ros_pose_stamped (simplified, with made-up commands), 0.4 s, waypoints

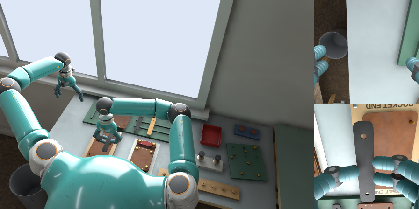R 369 129 89, -1 -1 -100, 1 100 -1, 16, tips 0 -18 130, 12 15 131, -12 15 130. L 570 409 110, 1 1 -100, -1 -100 -1, 108, tips 0 64 145, 12 -62 147, -12 -62 147. Base. Camera -372 -207 1158, 69 12 -71, 23 -97 7
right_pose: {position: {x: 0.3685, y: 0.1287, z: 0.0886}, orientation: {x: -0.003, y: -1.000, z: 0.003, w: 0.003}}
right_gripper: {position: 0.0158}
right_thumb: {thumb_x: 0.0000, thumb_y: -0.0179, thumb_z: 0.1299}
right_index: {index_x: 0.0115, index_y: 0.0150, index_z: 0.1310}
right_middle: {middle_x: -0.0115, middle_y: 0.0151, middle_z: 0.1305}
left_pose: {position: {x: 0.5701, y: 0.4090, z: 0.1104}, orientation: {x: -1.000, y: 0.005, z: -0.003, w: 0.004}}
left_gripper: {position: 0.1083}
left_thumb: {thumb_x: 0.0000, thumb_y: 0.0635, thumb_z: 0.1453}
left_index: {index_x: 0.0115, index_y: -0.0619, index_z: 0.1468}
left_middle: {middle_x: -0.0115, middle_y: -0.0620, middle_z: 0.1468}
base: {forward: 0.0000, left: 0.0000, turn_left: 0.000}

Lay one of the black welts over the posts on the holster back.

right_pose: {position: {x: 0.3616, y: 0.1357, z: 0.0460}, orientation: {x: -0.003, y: -1.000, z: 0.001, w: 0.003}}
right_gripper: {position: 0.0010}
right_thumb: {thumb_x: 0.0000, thumb_y: -0.0144, thumb_z: 0.1283}
right_index: {index_x: 0.0115, index_y: 0.0119, index_z: 0.1297}
right_middle: {middle_x: -0.0115, middle_y: 0.0128, middle_z: 0.1295}
left_pose: {position: {x: 0.5703, y: 0.4088, z: 0.1104}, orientation: {x: -1.000, y: 0.005, z: -0.003, w: 0.004}}
left_thumb: {thumb_x: 0.0000, thumb_y: 0.0630, thumb_z: 0.1453}
left_index: {index_x: 0.0115, index_y: -0.0623, index_z: 0.1467}
left_middle: {middle_x: -0.0115, middle_y: -0.0623, middle_z: 0.1467}
base: {forward: -0.0002, left: 0.0000, turn_left: 0.000}
